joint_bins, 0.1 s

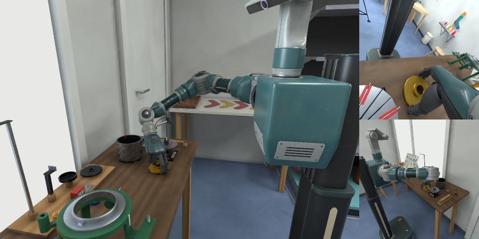R joints 93 49 -116 91 -48 68 78, 457 -161 14, 0 1 -100, -59 80 1, 80, tips 15 -1 125, 24 94 126, 6 95 125, -9 40 60, -21 39 54. Torso joints 641. Base. Camera 236 613 469, 16 -94 -29, -99 -17 0

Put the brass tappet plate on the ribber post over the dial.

129 128 128 129 128 128 128 173 128 128 128 128 128 128 128 128 128 128 129 127 128 129 127 128 128 128 128
